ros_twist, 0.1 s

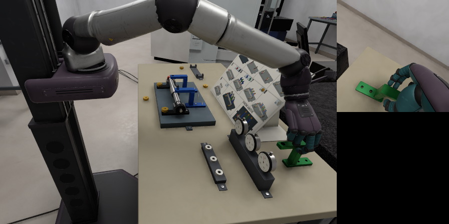R 672 -365 953, 16 10 -98, -12 -99 -12, 29, tips 15 25 125, 24 69 126, 6 69 125, -10 40 66, -21 39 60. Base. Camera 186 -699 1331, 20 81 -55, 98 -22 4

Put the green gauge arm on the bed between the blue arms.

twist: {linear: {x: 0.000, y: 0.000, z: 0.000}, angular: {x: 0.00, y: 0.00, z: 0.00}}
gripper: {position: 0.020}
thumb: {thumb_x: 0.011, thumb_y: 0.080, thumb_z: 0.000}
index: {index_x: -0.029, index_y: -0.070, index_z: -0.002}
middle: {middle_x: -0.022, middle_y: -0.071, middle_z: -0.003}
ring: {ring_x: 0.000, ring_y: 0.000, ring_z: 0.000}
little: {little_x: 0.000, little_y: 0.000, little_z: 0.000}
cmd_vel: {linear: {x: 0.000, y: 0.000}, angular: {z: 0.00}}
